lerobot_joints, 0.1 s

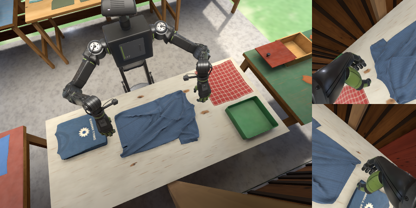R joints 68 48 -43 97 62 -102 35, 516 -287 260, -25 1 -97, 97 -2 -25, 42, tips 15 18 124, 21 75 126, 4 75 125, -12 76 122, -27 78 109. L joints 66 44 -40 95 59 -105 32, 523 277 258, -25 0 -97, -97 1 25, 42, tips 15 -18 124, 21 -75 126, 4 -75 125, -12 -76 122, -28 -77 109. Torso joints 442. Base. Camera 886 -105 1138, -42 12 -90, 36 93 -4
{"right_j1.pos": 67.6, "right_j2.pos": 48.1, "right_j3.pos": -43.1, "right_j4.pos": 96.8, "right_j5.pos": 62.1, "right_j6.pos": -102.2, "right_j7.pos": 34.7, "right_grip.pos": 44, "right_thumb_x.pos": 15.1, "right_thumb_y.pos": 18.4, "right_thumb_z.pos": 124.2, "right_index_x.pos": 21.2, "right_index_y.pos": 75.1, "right_index_z.pos": 125.6, "right_middle_x.pos": 4.1, "right_middle_y.pos": 75.3, "right_middle_z.pos": 125.1, "right_ring_x.pos": -12.4, "right_ring_y.pos": 75.7, "right_ring_z.pos": 121.7, "right_little_x.pos": -27.2, "right_little_y.pos": 77.8, "right_little_z.pos": 109.4, "left_j1.pos": 65.8, "left_j2.pos": 44.0, "left_j3.pos": -39.5, "left_j4.pos": 95.0, "left_j5.pos": 58.7, "left_j6.pos": -104.6, "left_j7.pos": 31.9, "left_grip.pos": 44, "left_thumb_x.pos": 15.1, "left_thumb_y.pos": -18.2, "left_thumb_z.pos": 124.0, "left_index_x.pos": 20.9, "left_index_y.pos": -75.2, "left_index_z.pos": 125.7, "left_middle_x.pos": 4.1, "left_middle_y.pos": -75.4, "left_middle_z.pos": 125.1, "left_ring_x.pos": -12.5, "left_ring_y.pos": -75.7, "left_ring_z.pos": 121.8, "left_little_x.pos": -28.0, "left_little_y.pos": -77.3, "left_little_z.pos": 109.2, "t1.pos": 442.3, "forward.pos": 0.0, "left.pos": 0.0, "turn_left.pos": 0.0}

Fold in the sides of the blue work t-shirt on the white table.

{"right_j1.pos": 67.8, "right_j2.pos": 48.3, "right_j3.pos": -42.8, "right_j4.pos": 97.7, "right_j5.pos": 62.8, "right_j6.pos": -103.2, "right_j7.pos": 35.2, "right_grip.pos": 44, "right_thumb_x.pos": 15.2, "right_thumb_y.pos": 18.0, "right_thumb_z.pos": 124.4, "right_index_x.pos": 21.3, "right_index_y.pos": 75.9, "right_index_z.pos": 124.8, "right_middle_x.pos": 4.0, "right_middle_y.pos": 76.1, "right_middle_z.pos": 124.6, "right_ring_x.pos": -12.4, "right_ring_y.pos": 75.8, "right_ring_z.pos": 121.6, "right_little_x.pos": -27.1, "right_little_y.pos": 78.0, "right_little_z.pos": 109.4, "left_j1.pos": 67.0, "left_j2.pos": 46.1, "left_j3.pos": -41.6, "left_j4.pos": 96.4, "left_j5.pos": 61.3, "left_j6.pos": -104.1, "left_j7.pos": 33.9, "left_grip.pos": 44, "left_thumb_x.pos": 14.9, "left_thumb_y.pos": -18.3, "left_thumb_z.pos": 124.0, "left_index_x.pos": 20.8, "left_index_y.pos": -75.1, "left_index_z.pos": 125.7, "left_middle_x.pos": 4.1, "left_middle_y.pos": -75.6, "left_middle_z.pos": 125.2, "left_ring_x.pos": -12.1, "left_ring_y.pos": -75.7, "left_ring_z.pos": 121.7, "left_little_x.pos": -27.9, "left_little_y.pos": -77.4, "left_little_z.pos": 109.2, "t1.pos": 441.9, "forward.pos": 0.0, "left.pos": 0.0, "turn_left.pos": 0.0}
